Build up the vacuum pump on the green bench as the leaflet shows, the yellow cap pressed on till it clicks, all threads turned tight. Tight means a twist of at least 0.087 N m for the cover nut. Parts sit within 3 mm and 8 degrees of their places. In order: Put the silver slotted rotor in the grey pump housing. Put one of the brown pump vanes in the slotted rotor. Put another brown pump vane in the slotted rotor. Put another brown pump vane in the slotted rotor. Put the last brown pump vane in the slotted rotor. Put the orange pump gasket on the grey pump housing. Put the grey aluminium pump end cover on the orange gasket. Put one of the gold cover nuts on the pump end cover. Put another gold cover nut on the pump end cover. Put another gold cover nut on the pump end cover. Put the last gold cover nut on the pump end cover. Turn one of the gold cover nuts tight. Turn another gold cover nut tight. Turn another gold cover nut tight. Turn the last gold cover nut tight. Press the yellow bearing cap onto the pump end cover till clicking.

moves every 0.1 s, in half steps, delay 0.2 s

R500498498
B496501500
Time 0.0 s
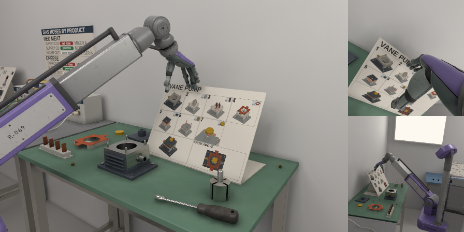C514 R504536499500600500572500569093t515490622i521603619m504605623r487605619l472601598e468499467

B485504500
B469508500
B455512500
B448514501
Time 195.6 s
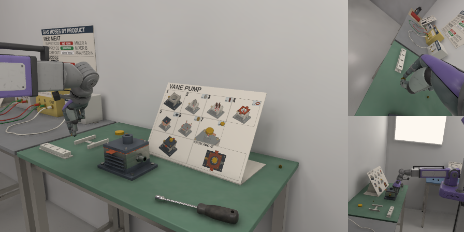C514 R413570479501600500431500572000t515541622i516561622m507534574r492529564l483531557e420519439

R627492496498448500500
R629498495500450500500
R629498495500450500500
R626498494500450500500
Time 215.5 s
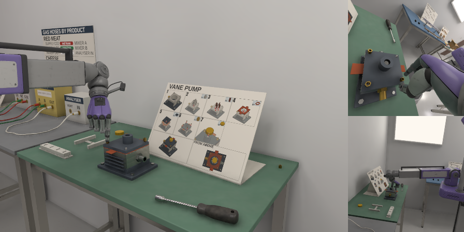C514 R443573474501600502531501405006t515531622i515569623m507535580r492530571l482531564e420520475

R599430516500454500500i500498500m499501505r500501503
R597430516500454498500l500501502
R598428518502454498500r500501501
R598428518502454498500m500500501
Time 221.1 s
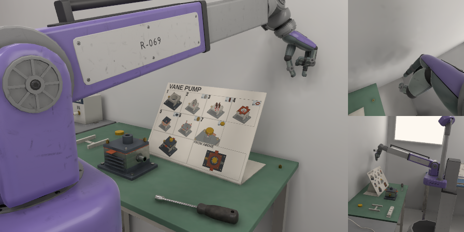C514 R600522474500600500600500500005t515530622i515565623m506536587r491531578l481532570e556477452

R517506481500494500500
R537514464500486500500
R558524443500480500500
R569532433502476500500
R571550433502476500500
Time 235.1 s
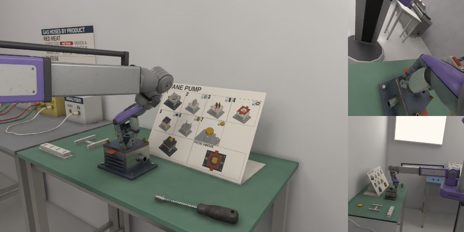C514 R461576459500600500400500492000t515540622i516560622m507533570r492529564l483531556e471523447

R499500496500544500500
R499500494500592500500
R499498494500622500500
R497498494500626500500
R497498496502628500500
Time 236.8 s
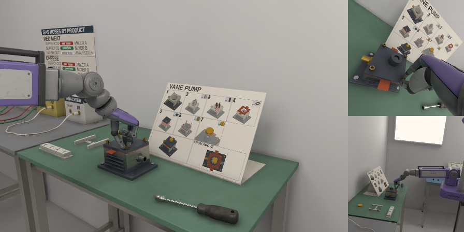C514 R460576458498600500585501552000t516541622i516561622m507533570r492529564l483531556e424522421

R502498500498628498500
R502498500496626499500
R502500500498628500500
R502500500498628500500
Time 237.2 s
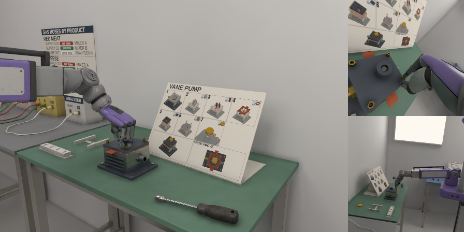C514 R460576459499600501597501474000t516540622i516560622m507533570r492529564l483531556e420523440

R502498500498628500500
R502498498504628499500
R501498496514628498500
R499498494516600498500
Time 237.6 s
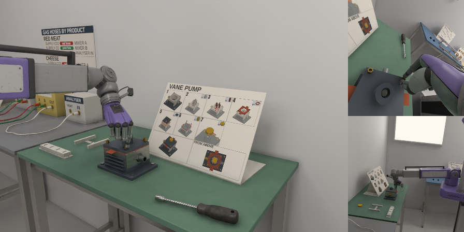C514 R460576459501600501546501411000t516539622i516560622m507533570r492529564l483531556e431523460

R499498494508556499500
hold
hold
Rt501510497
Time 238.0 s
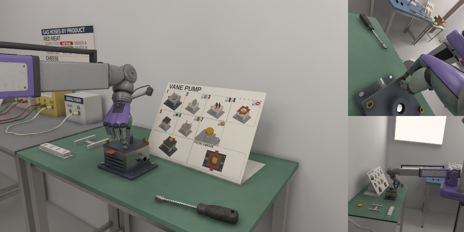C514 R461576459506600507484508402000t516539622i516559622m507533570r492529564l483531556e444522463

Rt500505498i500497499r500500499
R499498496502498500500t500500499i500501500r500500501
Rt500499500r499500500
R499498496500496500500r500500499
Rt500499500i500501500r500500499
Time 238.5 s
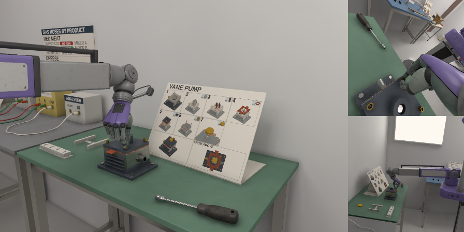C514 R461576459505600507483508402000t515537622i516560622m507533570r492529565l483531556e445522463

R500498498500494500500i499502501
R500496498496482501500t500496500i499504501
R500490498492464503500t500497500
R500484500488446504500t500496500m500500503r500500503l500500502
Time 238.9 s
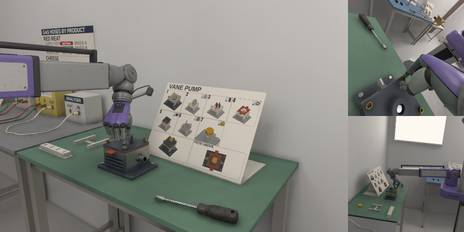C514 R460576459505600507486508401000t515536622i516562622m507533570r492529564l483531556e444522463

R500476500489436506500t500496499m500501510l500500508
R500464500490454503500m500501507r499501509l500500510
R502456498496478501500t500498500m499503511l500500505
R500466498m499503508r499501505l500500505
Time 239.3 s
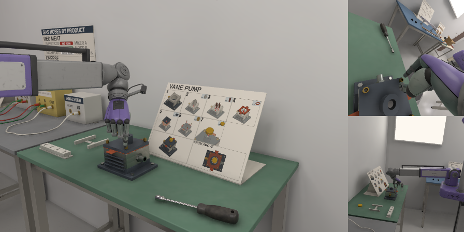C514 R460573459500600501521501402002t515531622i515564622m507533576r492529568l483531561e439521464

Ri500501500m499502507r500501503l500500504
R500496498500500500500m500501504r500501503l500500504
Rr500501503
Rl500501502
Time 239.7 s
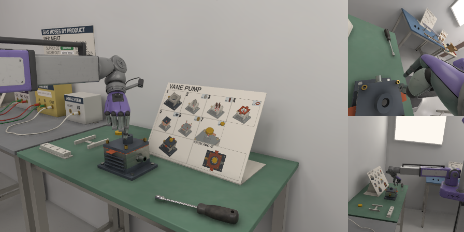C514 R460568459500600500525500403005t515530622i515565623m506536585r492530576l482531568e437516463

Rt500499500i500502500
Rt499491502i499512501
Rt499477502i499525499
Rt500469501i500533497l500501501
Rt501471498i501527495
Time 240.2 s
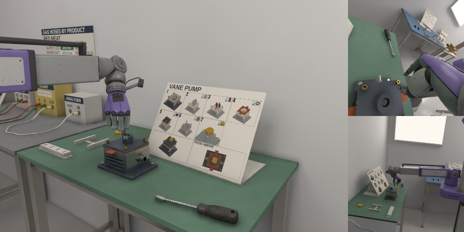C514 R460568459500600500525500403013t515525623i515572623m506536586r491531578l482532569e437516464

Rt501480497l500501501
hold
hold
Rt500498500
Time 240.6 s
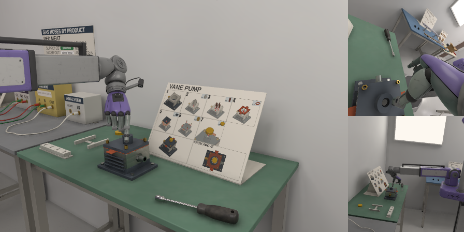C514 R460568459500600500525500403061t515493622i516602619m506536587r491531578l482532570e437516464

R500498498500486500500t500504500i500497501
R500500498500464500500t500508500i500494502
R500502498500438500500t500512500i500491503
R501502496500416500500t500511499i500490502
R501502496500404500500t500511493i500489496
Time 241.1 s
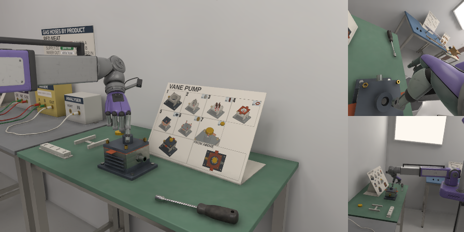C514 R460568460500600500534500406059t515494622i516601619m506536587r491531578l482532570e434516463

R499504496502396500500t500511487i500490491
R500504498502396500500t500509487i500490486
R500504498502396498500t501509490i501491487
R500504498502396498500t501509494i501490492
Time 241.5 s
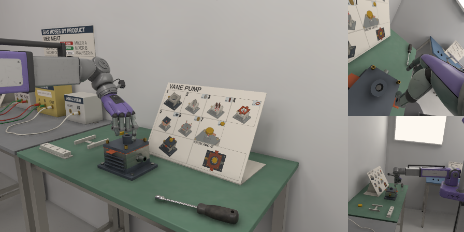C514 R461569459499600500580500441037t516509616i516587618m506536587r491531578l482532570e424517451

R499504496502398500500t501510496i501490497
R499502496502398500500t501511497i501490499
R500502498502398500500t501511499i501490500
R502502498504396499500t501505500i501495500
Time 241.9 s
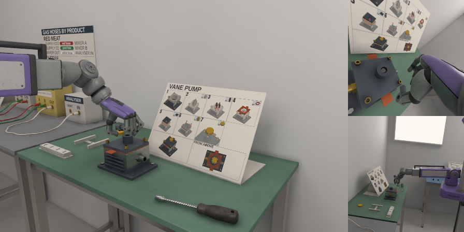C514 R460570460499600499600501505020t517521605i517575606m506536586r491531578l482532570e420518434

R504504497504396501500t500501500i501495499
R503504495504396501500
R502504498502398500500t500500499
R502502498502398500500t500503500i500499500
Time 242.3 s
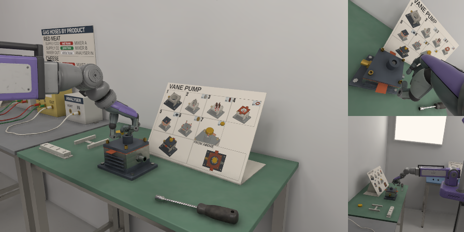C514 R460571460500600499575501566007t518529604i518566605m506536586r491531578l482532570e426518420

R502502500502398502500t500500499i500498499r500500499
R502504500503396504500t500503499i500495498m500499496r500499496l501499497
R502504500503398504500t500501500i499500500m500500501r500500499l500500501
R502504498501396504500t500502500i500499500m500501500l501500501
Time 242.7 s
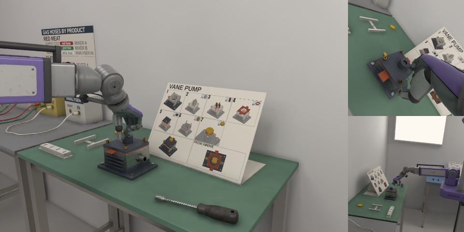C514 R461572459501600499517501598004t517530604i518564605m506536586r491531578l482532570e441519415

R502502498500396502500t500500501i499503501m500501502r500501502l500501502
R502504500500396502500i500502501
R500504500500396502500
R500504500498396502500
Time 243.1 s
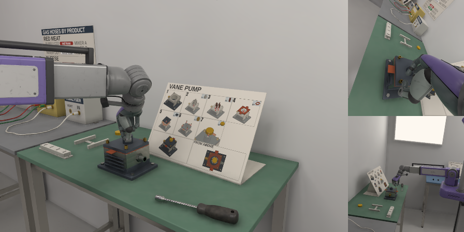C514 R461573459501600500452501588002t517532604i518562604m506536586r492531578l482532570e457520421

R500502498498398502500
R502504498498408502500
R502504498498422502500
R500504500498446502500
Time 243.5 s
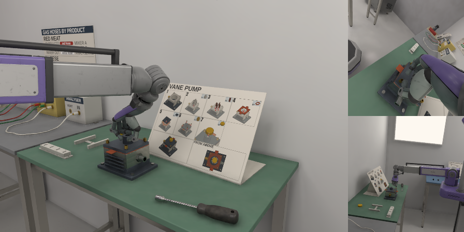C514 R461574460501600501408501538003t517532604i518564605m506536586r492532578l482533570e468522436

hold
hold
hold
R498506498500484498500
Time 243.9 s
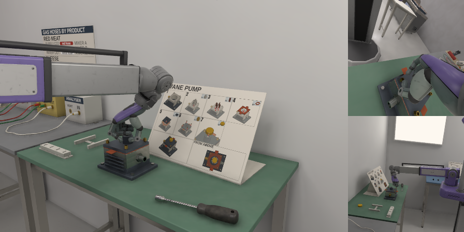C514 R461575460500600501400500501003t517532604i518564605m506536586r492532578l482533570e471523446

R498512498502470498500
R498516498501460496500
R497514496501462496500
R497512496501466496500
